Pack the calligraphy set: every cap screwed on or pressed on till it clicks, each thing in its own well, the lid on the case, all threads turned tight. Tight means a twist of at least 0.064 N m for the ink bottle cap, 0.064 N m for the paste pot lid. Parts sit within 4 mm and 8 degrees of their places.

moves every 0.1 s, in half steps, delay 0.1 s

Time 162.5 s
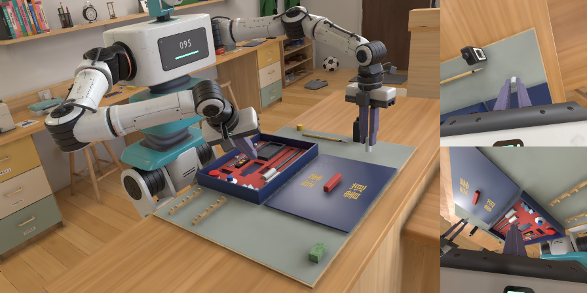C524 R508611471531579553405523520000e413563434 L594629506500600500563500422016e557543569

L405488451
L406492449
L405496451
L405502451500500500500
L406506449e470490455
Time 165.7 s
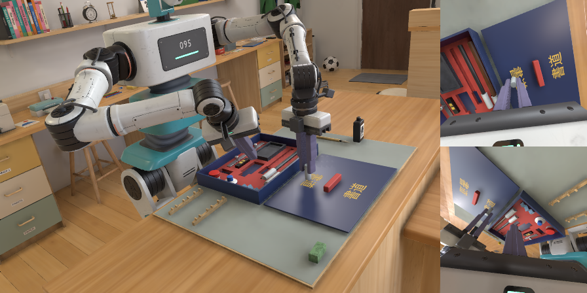C524 R508611471530580552405523520000e413563434 L545632481500600500563500422016e545538551

hold
hold
hold
hold
hold
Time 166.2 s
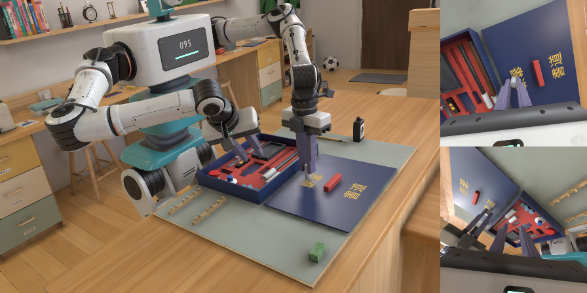C524 R508611471530580552405523520033e413563434 L545632481500600500563500422025e545538551

hold
L500494500
L500484500
L502474503500502500500
L505468511500506500500e505474511
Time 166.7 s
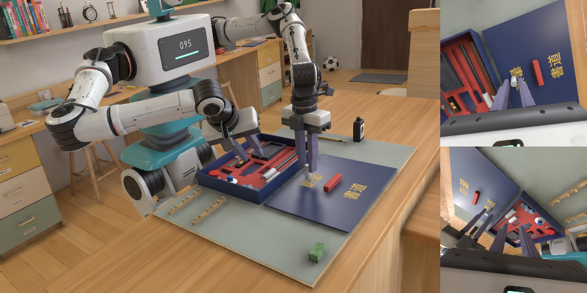C524 R508611471530580552405523520033e413563434 L545630481501600500563500422025e545537551

R504500502 L509468523500514500500
R510502503497500502500 L518472534500522500500
R522504506489500505500 L523484545501528502500
R537506510481498509500 L524494554501532502500
R549510514477498512500 L527500557500534500500
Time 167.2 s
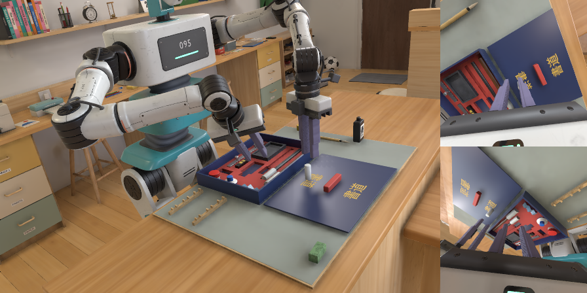C524 R512611472528583548404522518033e416562434 L549623489500600500547500412025e550531559

R561514515473500514500 L530504558500536500500e526490553
R566518516470500517500 L528506559501536502500
R566522516470498517500 L528504559503536500500
R567526518469498515500 L528504559502536499500
R567532518469498515500 L528504559500536500500
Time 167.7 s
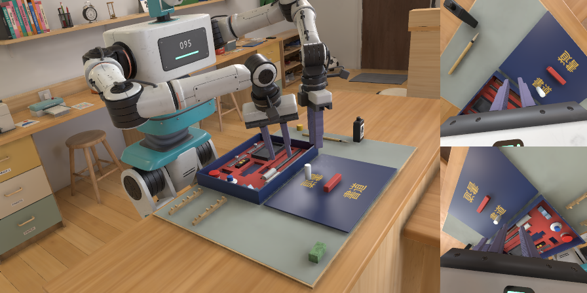C524 R529616476513596525401511512033e444557441 L557624505500600500514500401025e558529574

R563532516471500514500 L528504559501536502500
R557530513472500513500 L528504559501536502500e513498555
R544524510480498510500 L527506557502536499500e509494553
R529516506488498507500 L527508557502536499500
R517510503492500503500 L527512557500536500500
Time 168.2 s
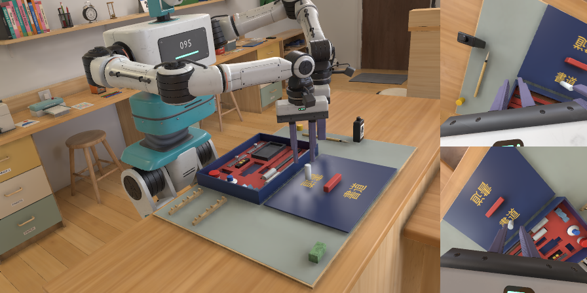C524 R543624480500600503400500510033e469554460 L565626522500600500480500402025e562529590

L528516559500536500500
L528520559500536500500
L527522557503536500500
L524524554503534500500
L521522546500530500500e501528546
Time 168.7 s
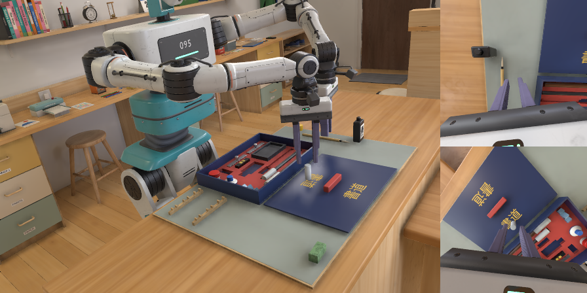C524 R545625480500600500400500510033e472554464 L573630537500600500448500415025e564533605

L516518535500522500500e500524534
L512512523500514500500e499508518
L508508511e499500508
L502502503e500500500
R500500500 L500500500502500499500e500500497
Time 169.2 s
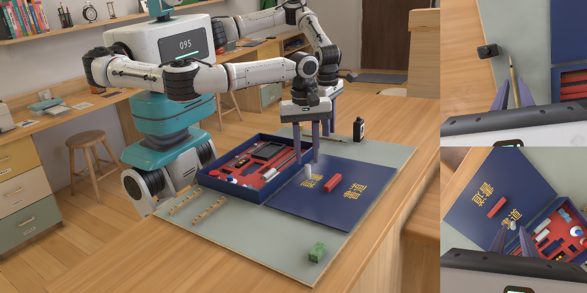C524 R545625480500600500400500510033e472554463 L576634545500600500436500423025e564537613

hold
hold
hold
R500502500 L500502500
R502506499 L500506500
R502514499 L500512500
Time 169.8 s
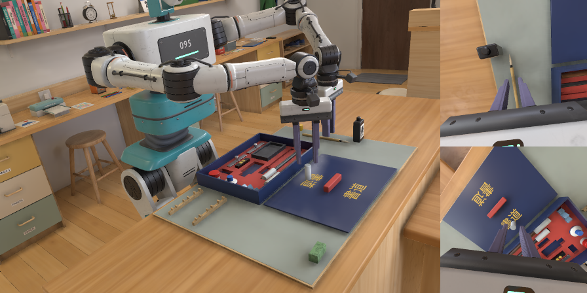C524 R545625480500600500400500510033e472554463 L576635545500600500436500424025e564537612

R500522500499500498500 L500518500498500501500
R500526500 L498520501
R502524499 L498518501
R502518499 L500512500
R500510500 L502508499
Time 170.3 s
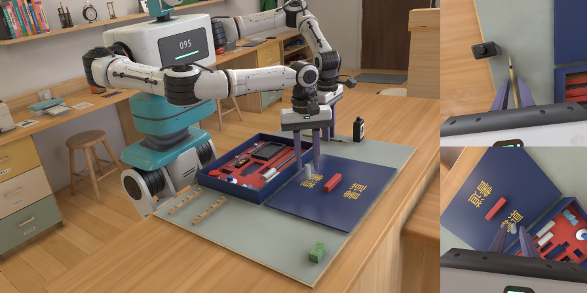C524 R545631480500600500400500510033e472556464 L576639545500600500436500424025e564539612

R498504501
L500500500
R500500500
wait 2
R501500502500500500467 L500500500500500500475
hold
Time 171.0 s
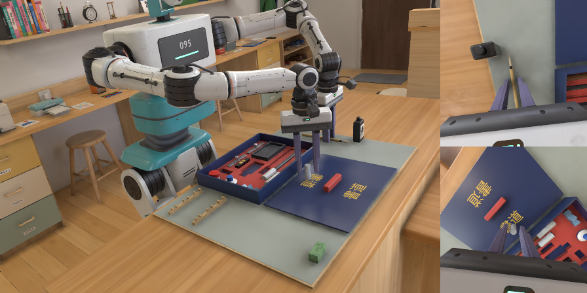C524 R545632480500600500400500510033e472557464 L576640544500600500436500424025e564540611

R500500500
hold
hold
hold
hold
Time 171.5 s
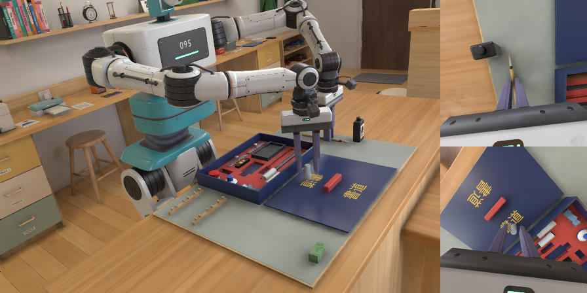C524 R545632480500600500400500510033e472557464 L576640544500600500436500424009e564540611

hold
hold
hold
L500498500
L500490500
L500478500
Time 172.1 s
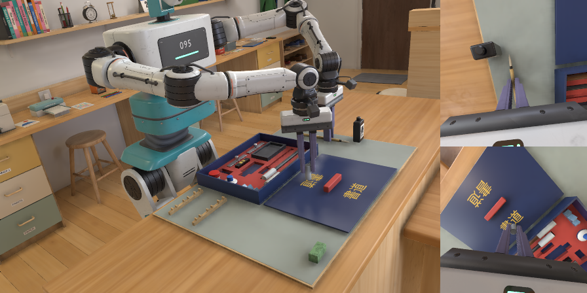C524 R545632480500600500400500510016e472557464 L576639545500600500436500424009e564540612

L498466497498502501500
L494456492494506502500
L492454486488510504500
L489460478482514506500
L485468469478518506500
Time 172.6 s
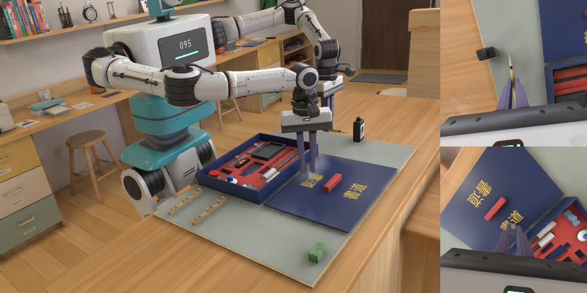C524 R545632480500600500400500510016e472557464 L575629542498600493431493428009e563537616

L483476463473522507500
L481482464473524507500e494506526
L481482464472522506500
L483478463469522505500
L482478466468522504500
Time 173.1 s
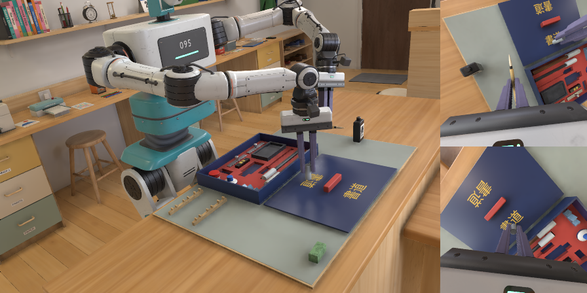C524 R545632480500600500400500510016e472557464 L570623532488595470419473448009e562539623

L482480466470520502500
L481480464468520501500
L481478464467520499500
L482476466467518499500
L482476466469518498500
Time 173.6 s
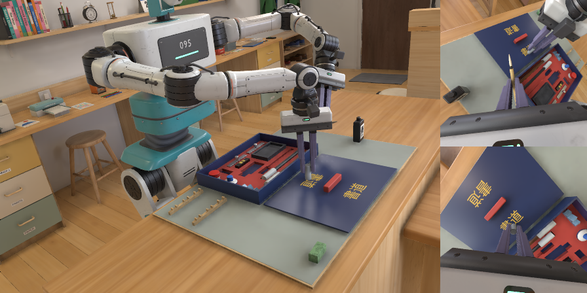C524 R545632480500600500400500510016e472557464 L565617523479582446412460475009e560544629

L482478466468518496500
L482478466468516496500
L482476466466516495500
L482476466465514493500
R500498500 L484478467465514493500
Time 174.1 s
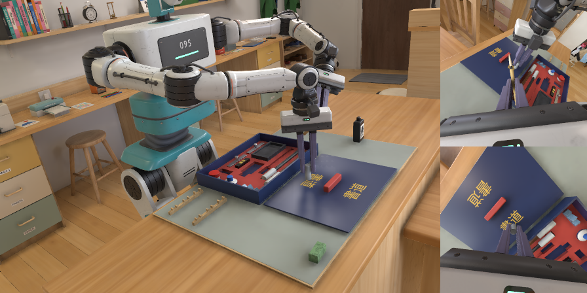C524 R545632480500600500400500510016e472557464 L560610513471563428408460502009e559550632

R500490500 L484480467465514493500
R500480500 L484482467465512493500
R500462500 L482484469464510491500
R500444500 L482484469464508491500
R500428500 L484486467466508490500e490562493
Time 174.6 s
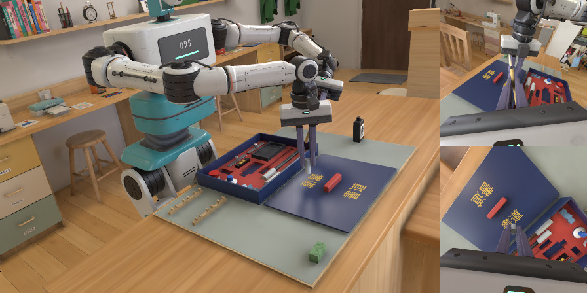C524 R545625480501600500400501510016e472555463 L555605504466539414407471524009e558559632

R500420500 L484490467465508489500e483576490
R500416500 L483494470463506490500e476584488
R500416500 L484498472465504489500e470586482
R500418503 L486508473467502489500e465588479
R502420506 L488518477471500491500e461584474
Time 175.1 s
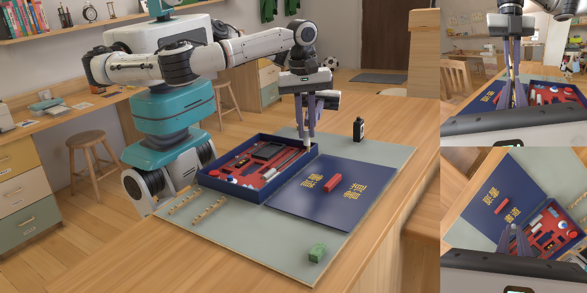C524 R545603480501600500400501510016e472544463 L551603496463513408407491536009e553579629

R506424518 L490528483478500494500e461572474
R509430533 L495532489485500496500e465556476
R513442545 L496528495e474538484
R515456548 L499522498
R512472541 L499512498
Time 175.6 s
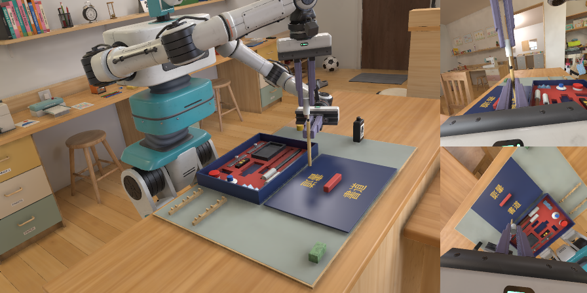C524 R547584488500600500400500510016e475533470 L549610493463500407407500537009e543597623

R509484526 L500504500500500500500
R504492512
hold
hold
hold
hold
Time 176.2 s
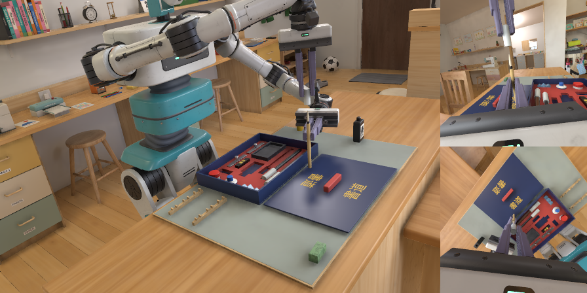C524 R549581493500600500400500510016e478530476 L549611492463500407407500537009e543598622

R502502499 L500502500
L500506500e492512496
R502510499 L500508500e488516494
R500520500 L500506500e489512495
R499532498 L500504500
R500538500
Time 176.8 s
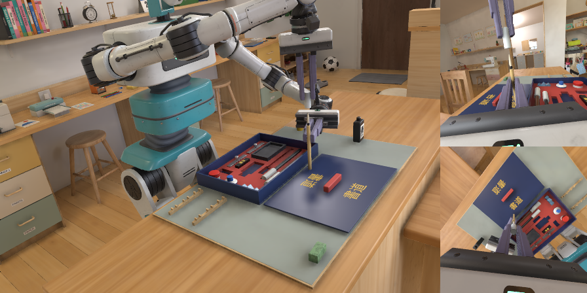C524 R549584493500600500400500510016e478532475 L549613493463500407407500537009e541600622

R500540500
R500536500
R500530500
R500522500
R500514500
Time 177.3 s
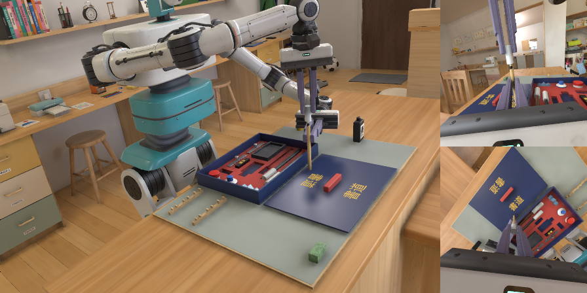C524 R549594493500600500400500510016e477537473 L549613492463500407407500537009e540600622

R500508500
R500506500
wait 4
R500506500501500502510
R500506500500500500506
hold
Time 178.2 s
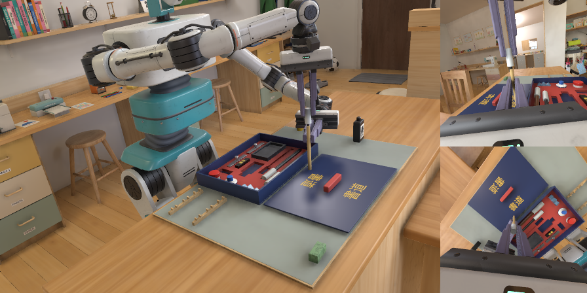C524 R549595493500600500400500510016e477538473 L549613492463500407407500537009e540600622

hold
hold
L500500500
R500496500
R500490500
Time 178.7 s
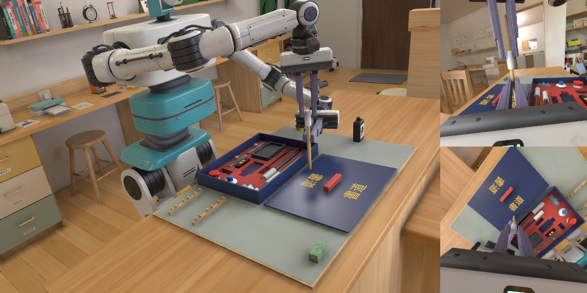C524 R549596493500600500400500510022e477538472 L549613492463500407407500537009e540600622

R501482502
R501478502500500503500
R500480500
R500484500
R500488500
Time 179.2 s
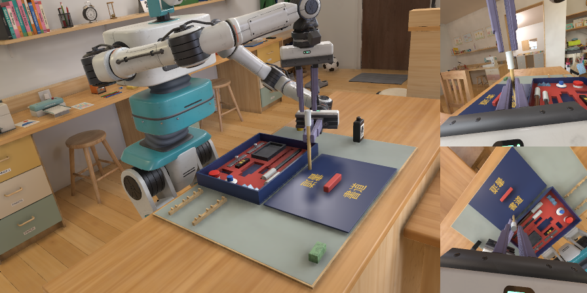C524 R549591493499600500400499510022e478536474 L549613492463500407407500537009e540600622

hold
hold
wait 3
R500500500500500500478
hold
hold
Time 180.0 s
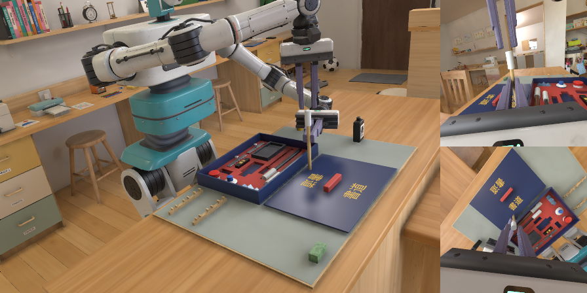C524 R549590493499600500400499510020e478535475 L549613492463500407407500537009e540600621

hold
hold
hold
R500504500
R500510500
R500514500
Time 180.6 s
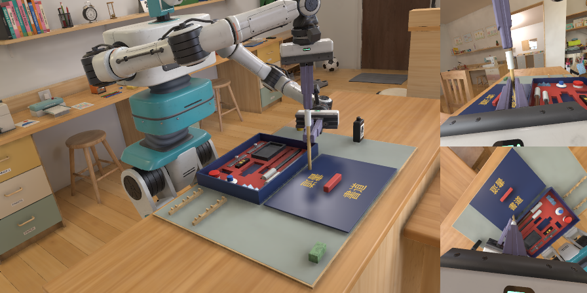C524 R549590493499600500400499510000e478535475 L549613492463500407407500537009e540600621

R500516500
R500516500
R500520500
R500526500
R499532498
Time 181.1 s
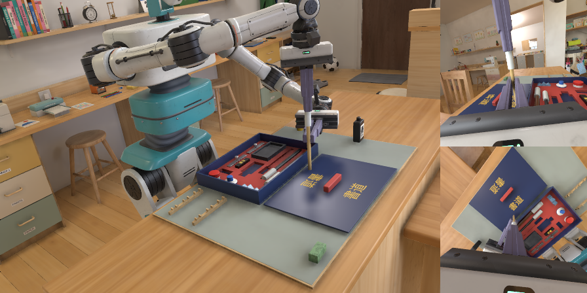C524 R549592493500600500400500510000e478536474 L549613493463500407407500537009e540600621

R499536498
R502538499
hold
hold
R499540498
hold
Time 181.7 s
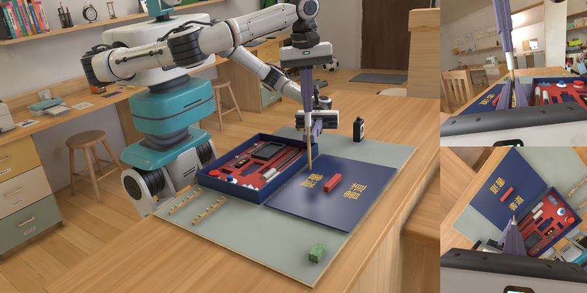C524 R549592493500600499400500510000e478536474 L549613493464500407407500536009e540601621

hold
hold
R500534497
R500526497
R502514499
R500498500
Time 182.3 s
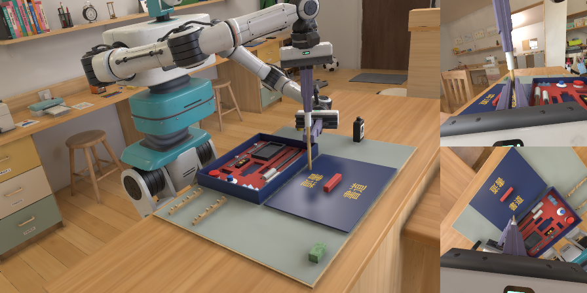C524 R549592493500600500400500510000e478536474 L549613493464500407407500536009e540601622

R500478500 L500490500
R499460498 L500478500
R492456496 L498468501503500498500e503492508
R483462490 L496464501508500494500
R469472478 L491466501513500491500
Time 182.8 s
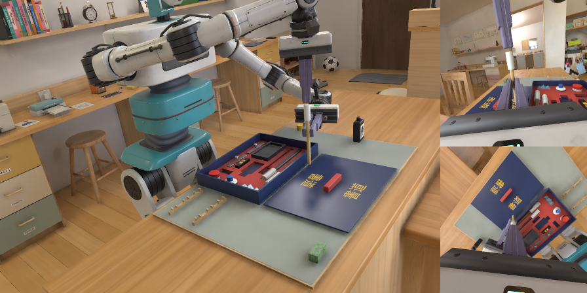C524 R548584493499600500400499510000e478533475 L548607493463502407407500537009e541599623

R452484468 L486472505519502486500
R435494458e446494426 L483488507525502484500
R423502452e435492421 L481500509529502482500
R418506448e426498423 L480506510530502480500
R421508449 L481508511530502480500
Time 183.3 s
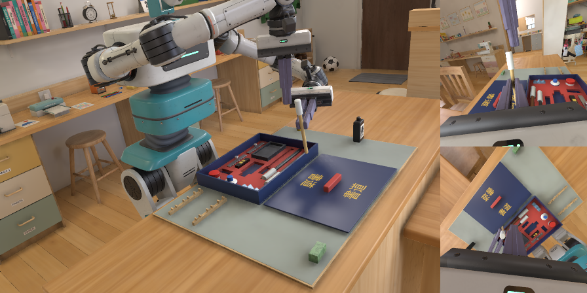C524 R532582482500600499400500510000e465530458 L544603494464527411408506539009e550585627

R430508455 L482512513531502482500
R440508462 L482514513533504481500
R456506473 L481518514533504481500
R473502483 L479520513531504482500
R487500492 L482520513531504482500
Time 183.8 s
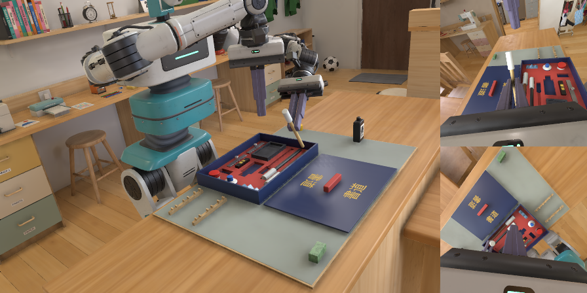C524 R516583472500600500400500510000e449532444 L539607498470558425411511544009e558571625

L483520515531506482500
R500502500 L483520515531506482500
L482520516533506484500
L482520516534506482500
L483518515533506481500
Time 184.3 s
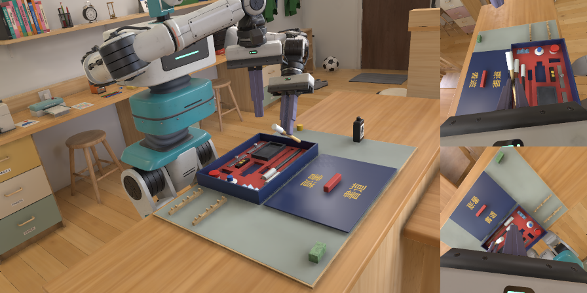C524 R515583471499600500400499510000e447532444 L534612502479582447415511552009e562566612

L483516515533506484500e508476433
L483516517533506484500e505472432
L483516517534506485500
L482516516534508485500
L482518516532508486500
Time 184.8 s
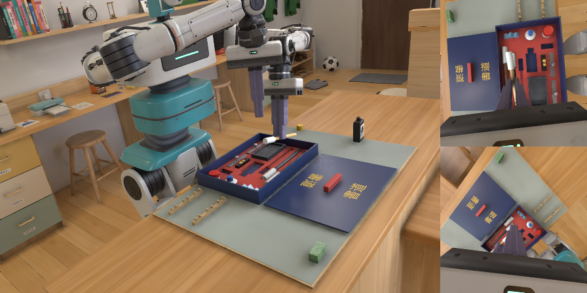C524 R515583471499600500400499510000e447532444 L529617506491597477420507559009e564559593

L485520516528506487500
L488530514523506491500
L491544509517504493500
L494552505511502495500
L497550502
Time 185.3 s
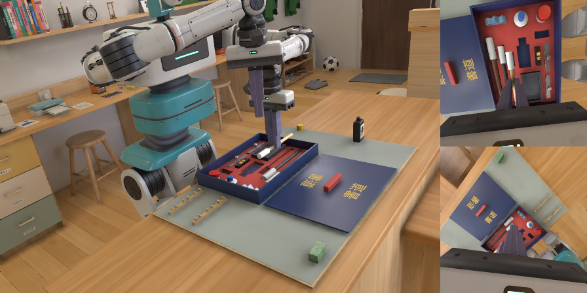C524 R515583471499600500400499510000e447532444 L526625510500600499424501564009e560559578

L500540500
L500526500
L500512500
L500504500
hold
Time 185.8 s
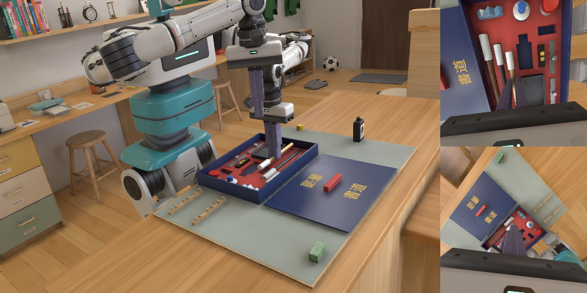C524 R515583471499600500400499510000e447532444 L526633510501600500424501565009e559563577

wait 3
L500502500
L500504500
L500506500
L500508500
L500510500
L500510500
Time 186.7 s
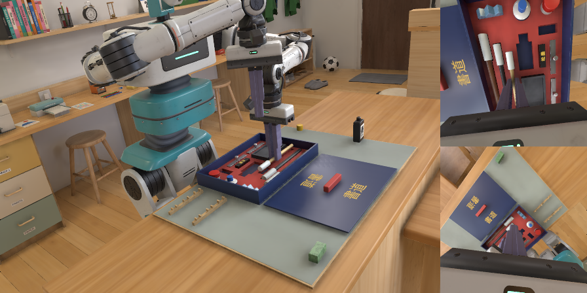C524 R515583471499600500400499510000e447532444 L526634510501600500424500565009e559564577

L500510500
L500508500
L500506500
hold
hold
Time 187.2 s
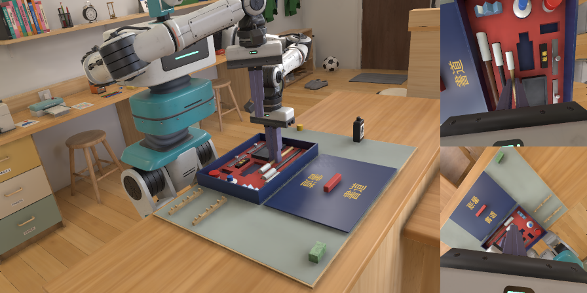C524 R515583471499600500400499510000e447532444 L526637510501600500424501565009e559565577

hold
hold
hold
L500502500501500502510
L500502500501500502505
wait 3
